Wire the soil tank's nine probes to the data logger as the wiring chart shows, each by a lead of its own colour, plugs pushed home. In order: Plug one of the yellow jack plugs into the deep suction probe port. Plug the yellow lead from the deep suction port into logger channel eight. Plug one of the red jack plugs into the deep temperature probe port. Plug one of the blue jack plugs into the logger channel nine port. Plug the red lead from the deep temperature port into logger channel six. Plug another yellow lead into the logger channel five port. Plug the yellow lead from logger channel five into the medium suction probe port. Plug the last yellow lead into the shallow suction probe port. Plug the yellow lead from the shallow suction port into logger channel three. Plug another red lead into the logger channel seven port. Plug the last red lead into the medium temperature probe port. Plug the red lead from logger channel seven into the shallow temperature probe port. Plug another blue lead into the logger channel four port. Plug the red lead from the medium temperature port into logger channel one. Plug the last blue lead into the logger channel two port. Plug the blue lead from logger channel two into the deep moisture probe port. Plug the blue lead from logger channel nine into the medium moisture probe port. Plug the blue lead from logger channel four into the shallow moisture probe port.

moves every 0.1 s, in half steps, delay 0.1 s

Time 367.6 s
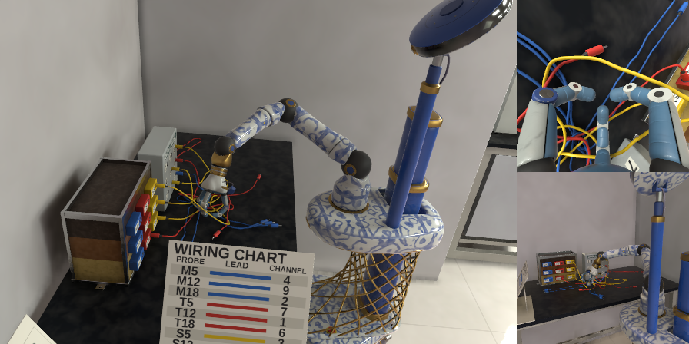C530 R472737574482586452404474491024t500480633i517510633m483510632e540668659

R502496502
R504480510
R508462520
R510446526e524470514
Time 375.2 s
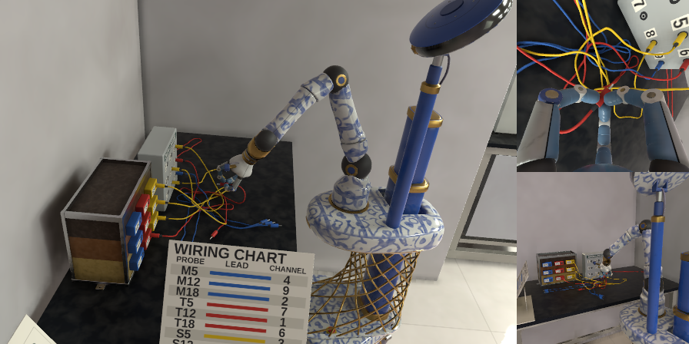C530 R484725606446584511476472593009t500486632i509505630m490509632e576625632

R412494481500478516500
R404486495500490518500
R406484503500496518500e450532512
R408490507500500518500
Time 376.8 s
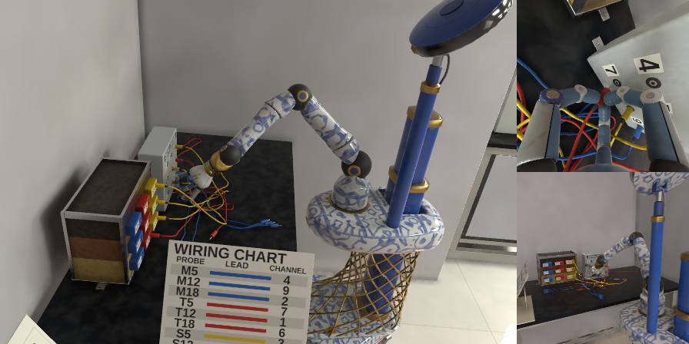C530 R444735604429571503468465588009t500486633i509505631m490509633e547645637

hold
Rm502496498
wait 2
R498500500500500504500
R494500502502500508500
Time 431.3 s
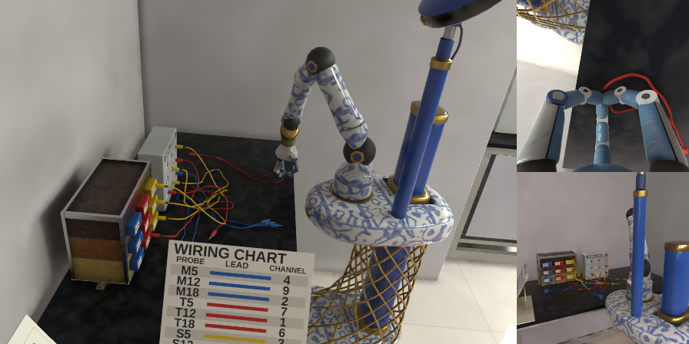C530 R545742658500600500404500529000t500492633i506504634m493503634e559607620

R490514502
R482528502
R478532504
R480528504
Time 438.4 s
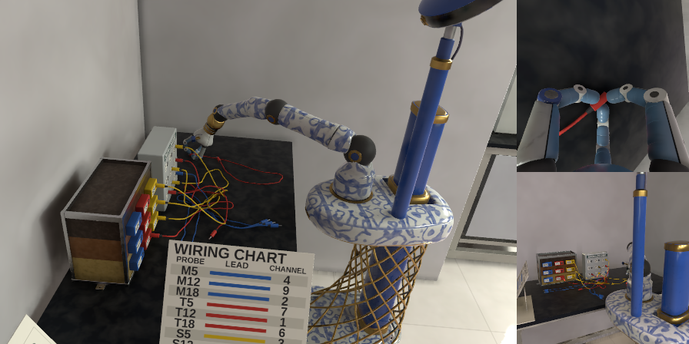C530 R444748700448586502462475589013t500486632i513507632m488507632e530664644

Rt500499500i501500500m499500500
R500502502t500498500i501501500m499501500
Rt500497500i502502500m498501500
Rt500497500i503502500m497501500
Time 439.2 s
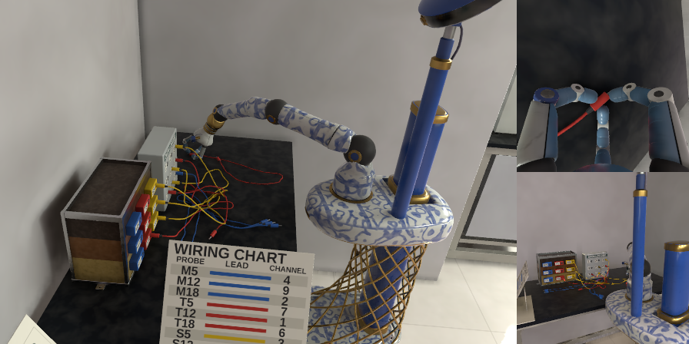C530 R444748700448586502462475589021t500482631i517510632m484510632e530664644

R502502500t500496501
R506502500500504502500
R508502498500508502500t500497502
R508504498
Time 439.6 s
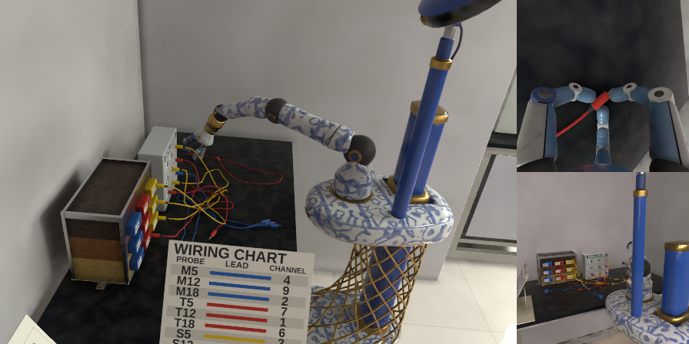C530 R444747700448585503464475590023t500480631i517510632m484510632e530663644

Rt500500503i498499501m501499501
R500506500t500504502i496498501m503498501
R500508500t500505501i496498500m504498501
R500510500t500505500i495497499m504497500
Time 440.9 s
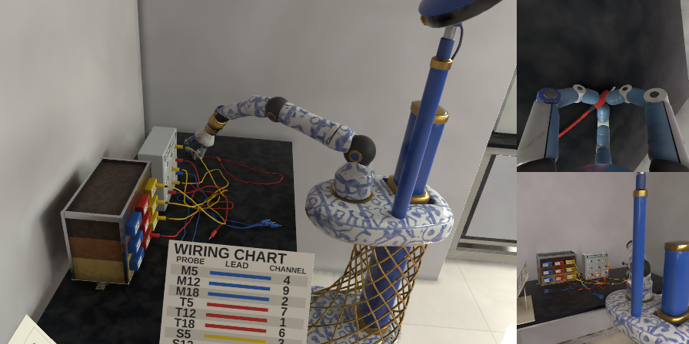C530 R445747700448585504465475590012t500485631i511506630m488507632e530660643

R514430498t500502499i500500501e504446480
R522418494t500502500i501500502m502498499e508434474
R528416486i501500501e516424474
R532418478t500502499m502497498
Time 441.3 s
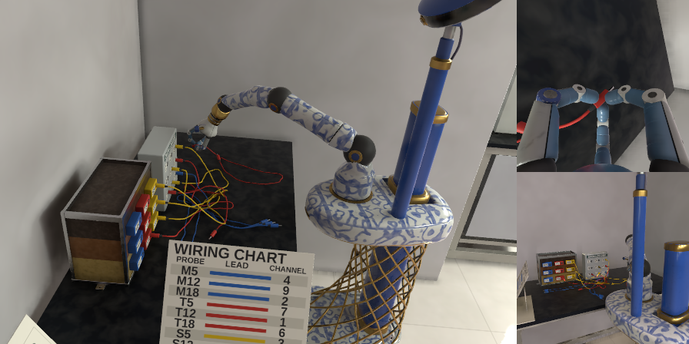C530 R448733699448585504465474590012t500485632i511506632m488507632e531651640

R534426464t500504498i499499499m504496497
R536434450i498498499
R536446436
R534456428i499499500m504495497
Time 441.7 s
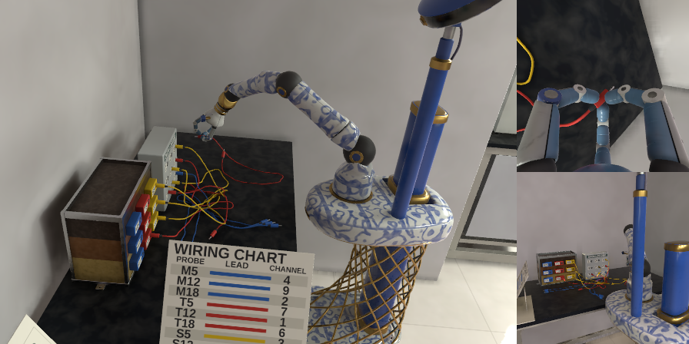C530 R455718690447585505465473590011t500485632i511505631m488507632e537633632

R534462424
R534464422498500498500
R534464422
R534464422
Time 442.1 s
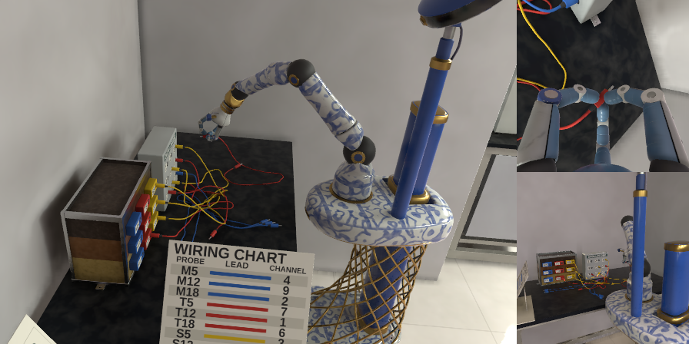C530 R463709672448585505465474590011t500485632i510505631m488507633e547615618

R534466424
R534466422
R534466422i500501501
R534464422
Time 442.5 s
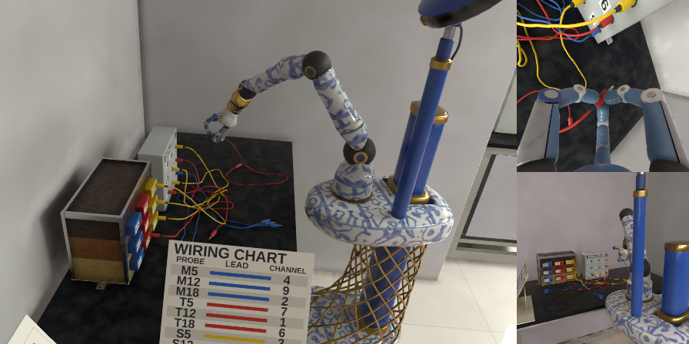C530 R469702657448585505465474590011t500485632i510505631m488507633e555608611

R532464424
R532466422498500500500
R532468420
R532470414
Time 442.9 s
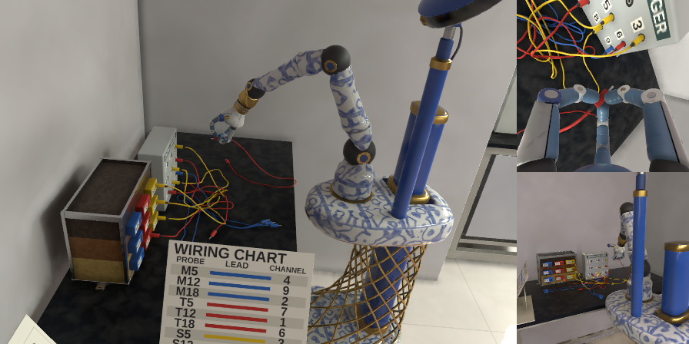C530 R476694639447585505465474590011t500485632i510506632m488507633e571599601

R527478406
R521490400
R513504390t500503498i501500500m503496497
R505516382e514498466
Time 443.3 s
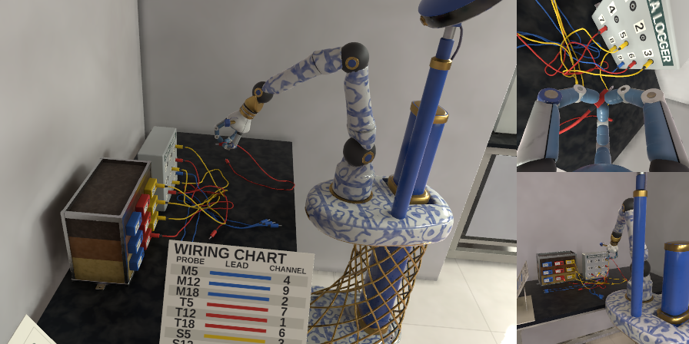C530 R481691620448585505465473590011t500485632i510506632m488507633e581596598

R501524378498498500500e500502456
R499528374
R499528378500498502500
R499528376500498502500
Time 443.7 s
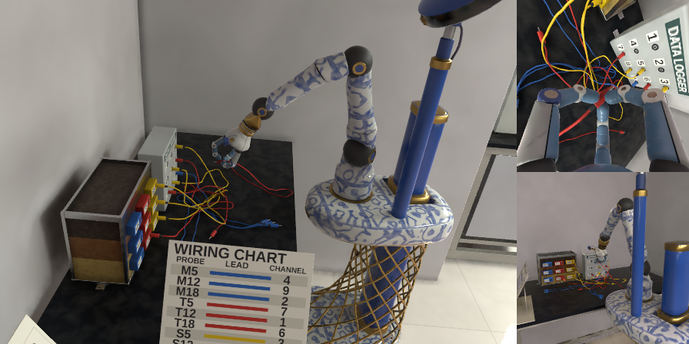C530 R481697591447585504464473589011t500485632i511506632m488507633e581597586

R501528374
R501528374498498502500
R499526376
R499526378500498502500
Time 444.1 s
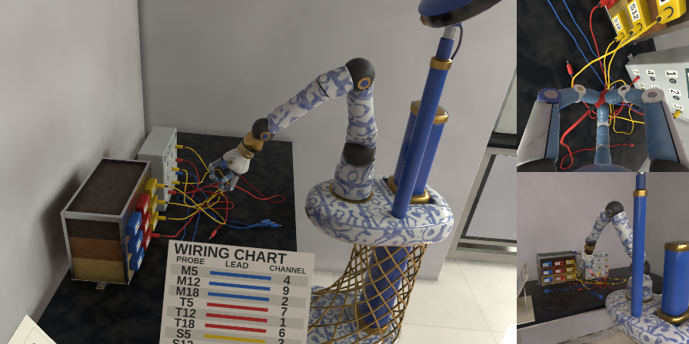C530 R480703564446584504464473589011t500485632i511506632m488507633e580602568

R495526376500496502500
R487524382500496504500
R460512412498498510500
R430498446498498516500
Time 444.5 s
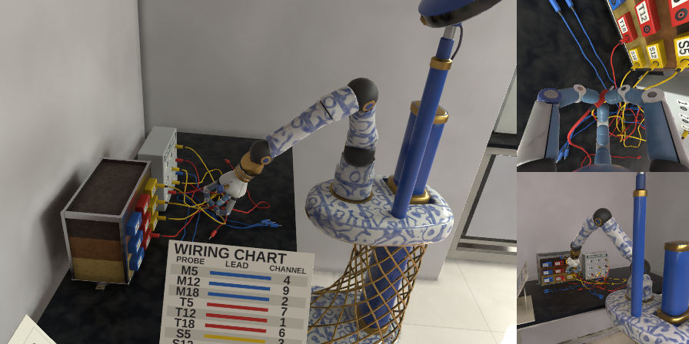C530 R476708540443582503463471589011t500485632i511506632m488507633e580612552

R410488478500498518500t500504497i500499500m504495496
R404482497500500520500
R404486505500500520500
R410496506500498518500
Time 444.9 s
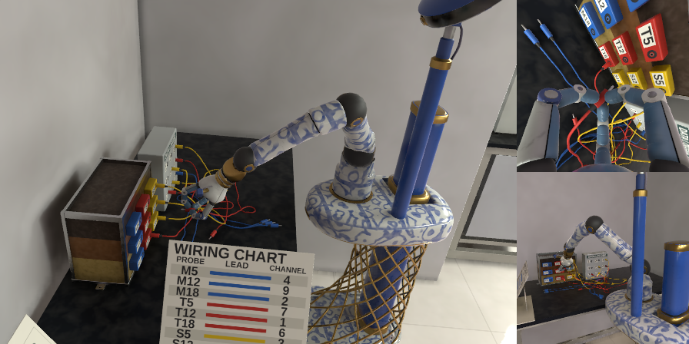C530 R459706537435576504467467588011t500485632i511505632m488507632e573619547

R426522506500498512500
R446544506500500508500
R464552504
R478544504
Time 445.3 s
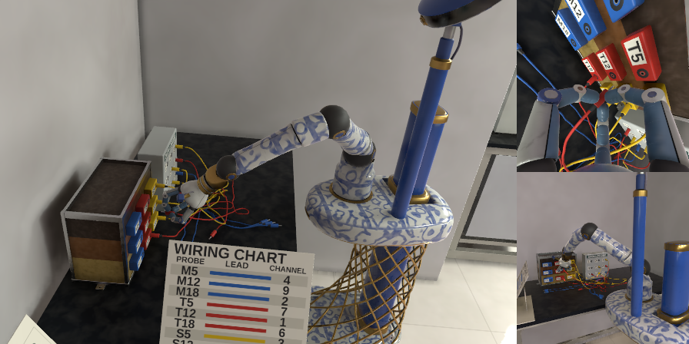C530 R444713538430571504469464588011t500485632i511505632m488507632e562628545

R488526506
Rt500503498i500500501m503496497
Rt500502499i500501501m502496498
hold
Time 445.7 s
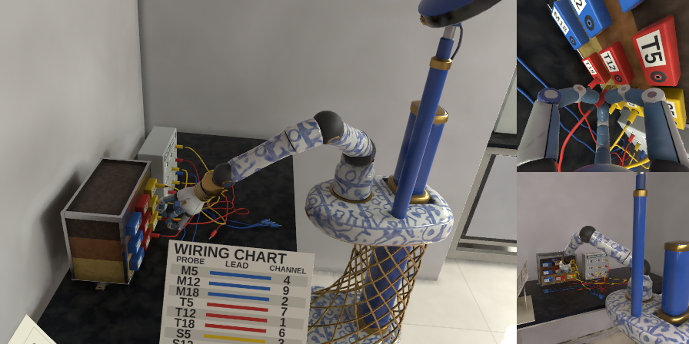C530 R442718538429570504469464588011t500485632i511505632m488507632e558632544

R498500502t500503498
R484502502500500498500
R472504502
R470508506500500498500
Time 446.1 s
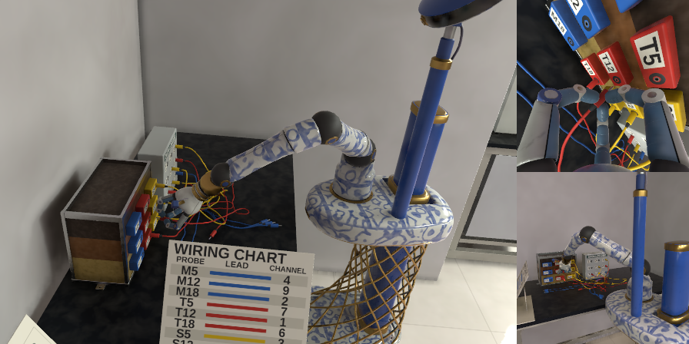C530 R440718538430571504469465588012t500485632i511506632m488507633e557633545

R478510508498500498500
R486510508
R490508506
R494502504
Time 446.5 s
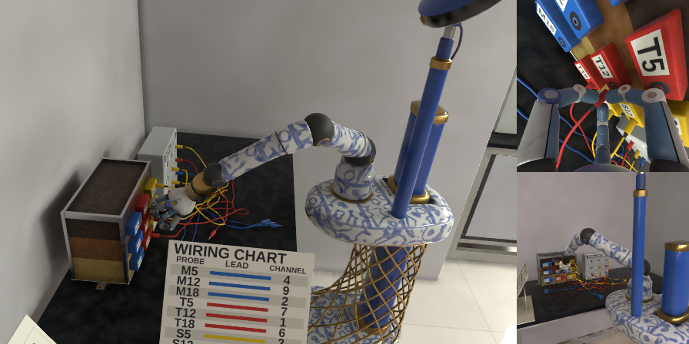C530 R436720540430572503469466589012t500485632i511506632m488507633e551636547

R496496500
R496496498
R496496498
Rt500502499i498499498m503498498
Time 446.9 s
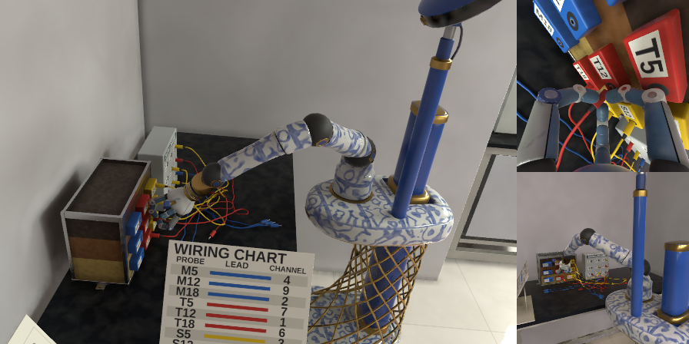C530 R435720540430572503469466589012t500485632i511506633m488506633e551636547

hold
hold
R498498500500500504500t500505497i496498497m505496496
R496496500500500508500t500507495i493496495m508494493
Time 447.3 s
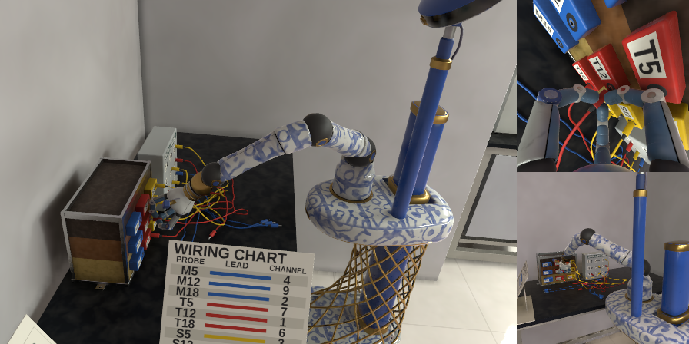C530 R435720540430572503469466589011t500485632i510505631m488507633e551636547

R496496498500500512500t500510494i491495493m511492491
R496496500500500512500i493497495
R494496500502500510500i496498498
R494496500502500510500i498499501m512491491
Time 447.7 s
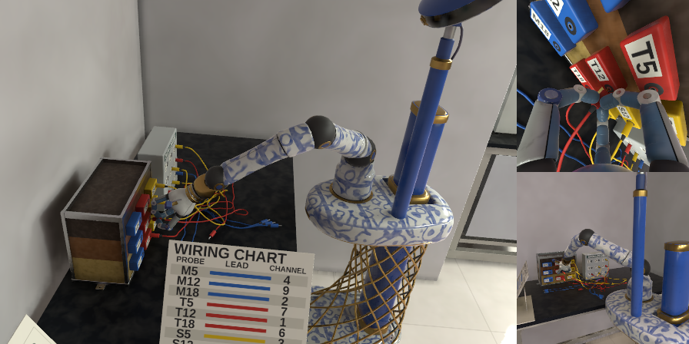C530 R435719540425566503471463588006t500486632i504502626m488507632e553636545

R492498500500500512500i499499501
R494498498500500512500
hold
hold
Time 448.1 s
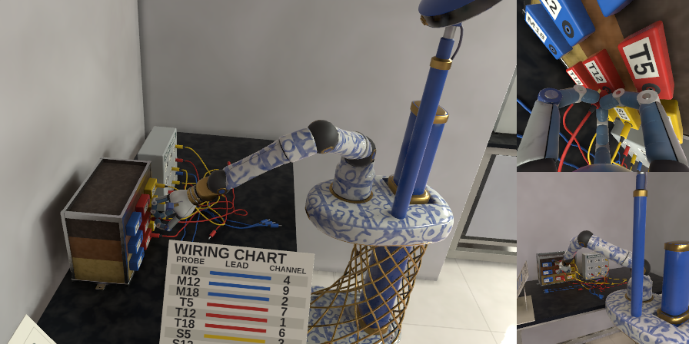C530 R434718540421561504474460588006t500486633i504502627m487506633e555639542

hold
R498498500t500505496i500499500m507495495
R500498500500500502500t500501500i499500500m501500500
R502500500500500508500t500499500i501501500m499500500
R502504500500500514500t500498500i502501500m498501500
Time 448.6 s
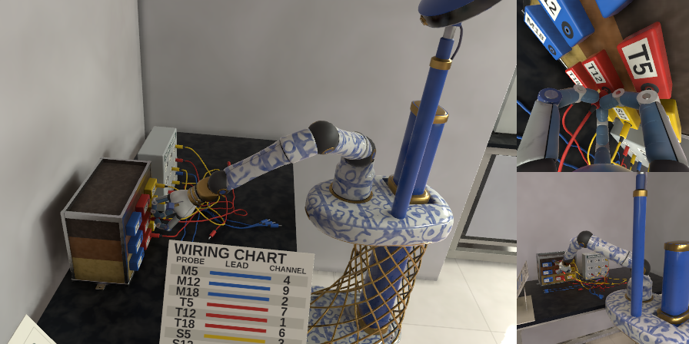C530 R434718540420560504475460588006t500485633i503502627m487507633e555639542

R502506500500500516500t500497499i503502500
R504506500500500516500t500497500i503502501m497501500
R502506500500500516500t500497500i503502501m496502500
R502506498502500516500t500499500i505502501m498501499
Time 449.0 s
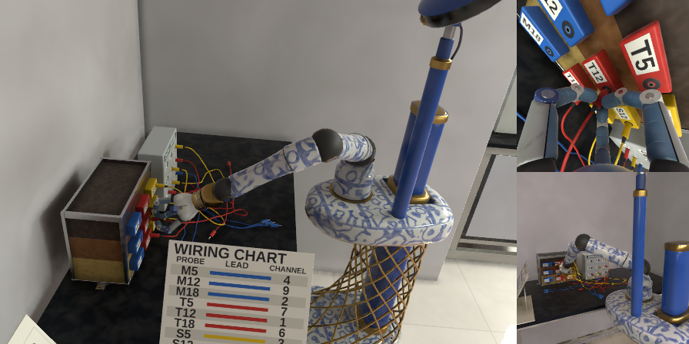C530 R434719540414550504479457588013t500482633i506504627m484508633e558643537

R502506500502500518500i506503503
R504506498500500518500i506503504m501500500
R504506498500500516500i505503504
R502504500500500514500i504502503
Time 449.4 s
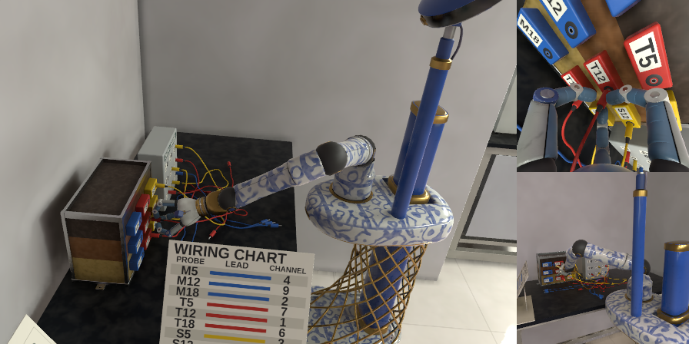C530 R434720540408538504485454588019t500481632i513508631m483509633e562652531

R502502500500500510500
hold
hold
Rt500503500i498499500m503499500
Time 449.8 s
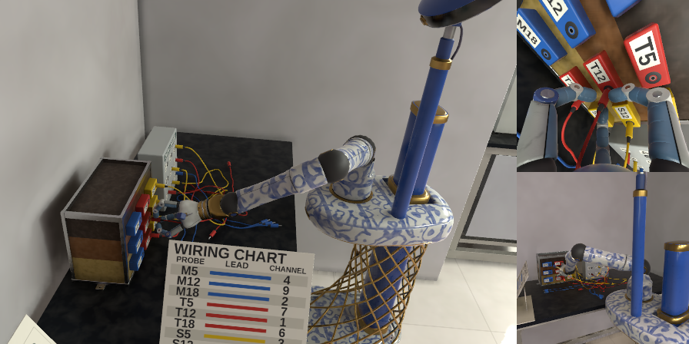C530 R435720540406534505487453588021t500481632i516509632m484509633e563655529

Rt500505500i496498500m505498500
Rt500505500i496498500m505498500
Rt500504500i496498500m505497499
Rt500504500i499500500m500500499
Rt500502500
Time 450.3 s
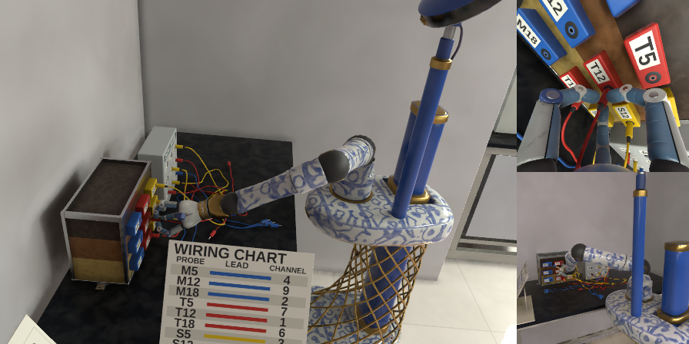C530 R435720540406534505487453587012t500487633i513507633m488507633e564655529

Rt500505496i491495494m510495493
Rt500510492i484490487m518490486
R498500500t500510492i483490486
R492502500t500511492i481490484m518490486
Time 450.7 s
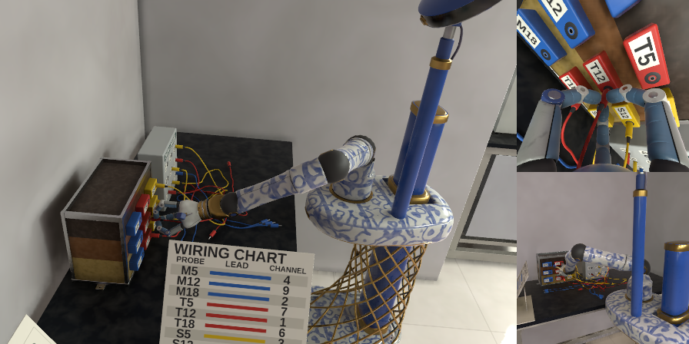C530 R435720540406534505487453588010t500489632i512507633m489507632e563655529

R486504500t500512491i479489482m519489484
R482504502t500513490i478488481m521489482
R476504502
R472504500m521489483
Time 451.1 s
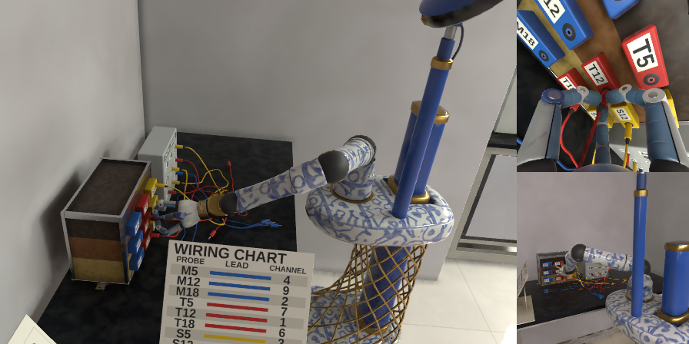C530 R434720540406533505488453588009t500489631i512507631m489506631e563655529

R468504500i479488483m522489483
R466504500
R466504500
R466504500
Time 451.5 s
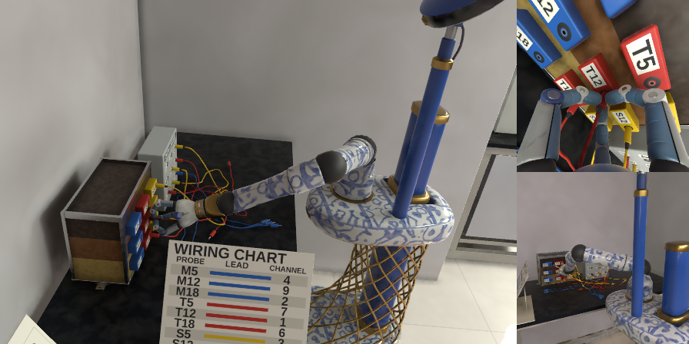C530 R431720540406534505488453588009t500489630i511506628m487505631e560657530

R474504500t500510494i486492492m519492488
R486504500t500504498i495497500m508497497
R496506500t500499500i501500503m501500500
R502506500t500499500i502501502m501501500
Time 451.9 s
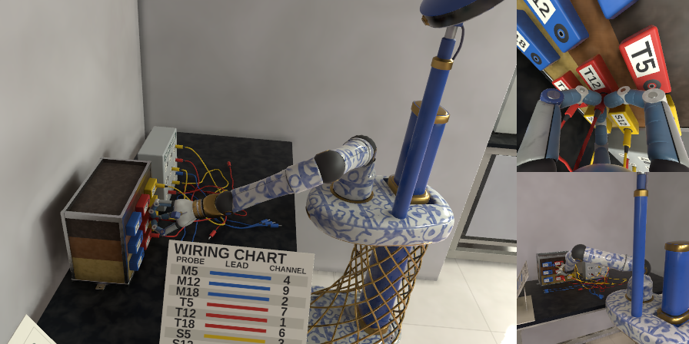C530 R431720540406534505488453588009t500488630i509505627m486504632e560656530

R504504500t500498500i502501502m500501500
R506502500t500498499i502501500m499501499
Rt500496500i503502500m497502499
Rt500497500i503502500
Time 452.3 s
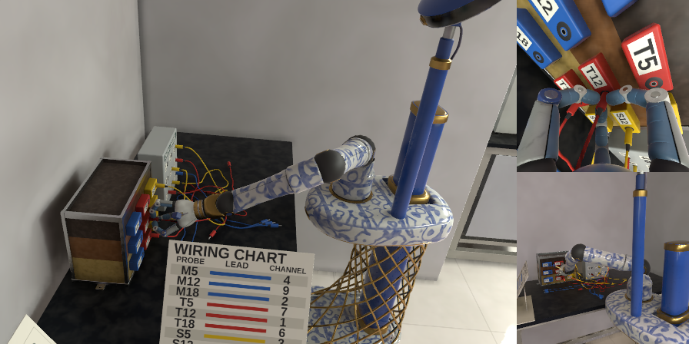C530 R432720540406534505487453588014t500486630i512507629m485506632e561656530

Rt500497500i502501501m498502500
R502498500t500497501i502501502m499502501
R518492500t500497502i502501503m499502501e518494492
R536482500i502501503m499502501
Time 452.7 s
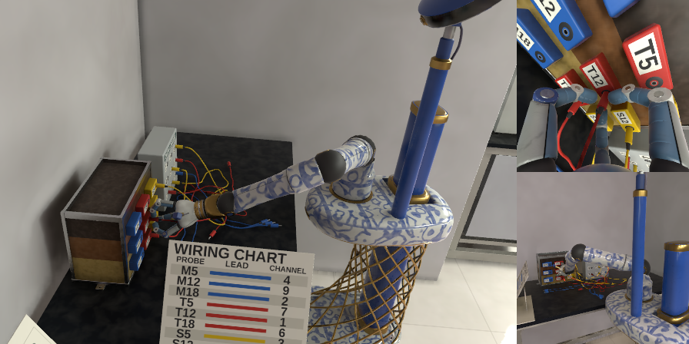C530 R432720540406534505487453588020t500482630i515509630m483508631e561655530

R546466500i502501502
R550454500500500498500t500497501i503502501m498502501
R558444496500492490500i503502500
R564442492502484482500
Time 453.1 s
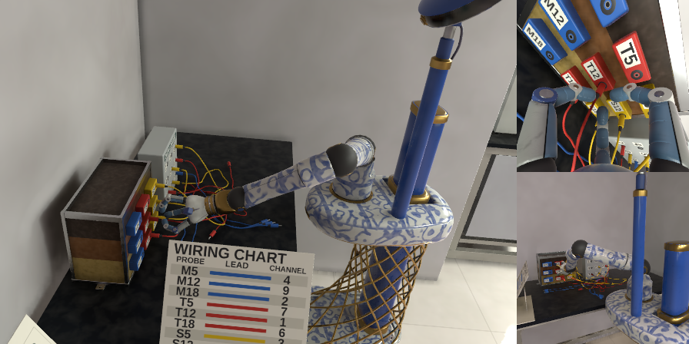C530 R441714539406534504487453587025t500480632i517510632m482510632e569647529

R564456488504472470500t500499500m499501500
R564474480506462462500
R562480478508458460500
R562482478510456460500
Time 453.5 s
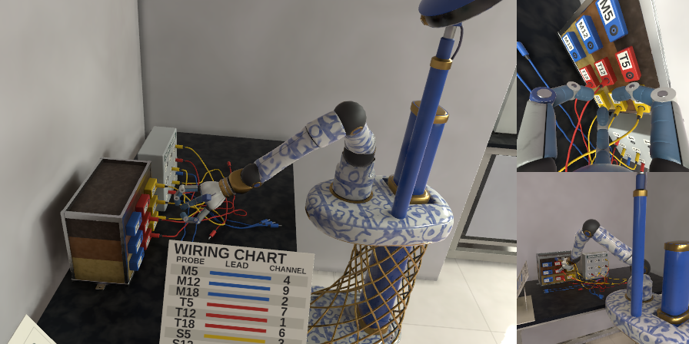C530 R455705535415552488462456582029t500477633i519512632m480511633e572620547

R554488484512458464500
R542496492514460468500
R538510498516460470500
R538522506518454470500
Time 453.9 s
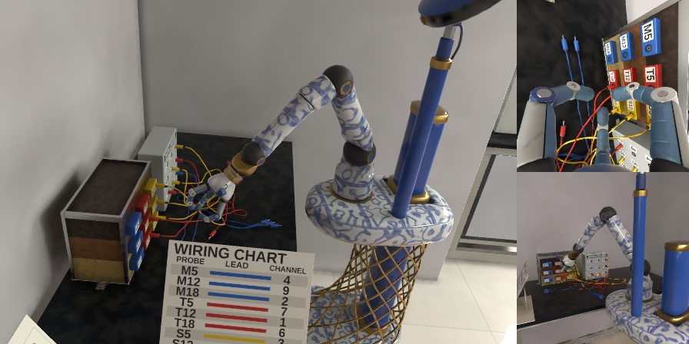C530 R467705531437573472431464562030t500477633i520512632m480511633e564606575

R536530508520450472500
R534532510522450472500
R536536508524452474500
R536536508526452476500
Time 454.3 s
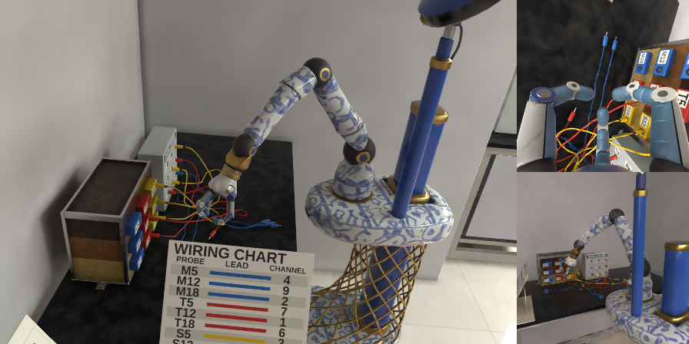C530 R476711531464587466408474530030t500477633i520512632m480511633e551609595

R534538510528452478500
R530538512530454482500
R524540516528456486500
R518542522524458490500
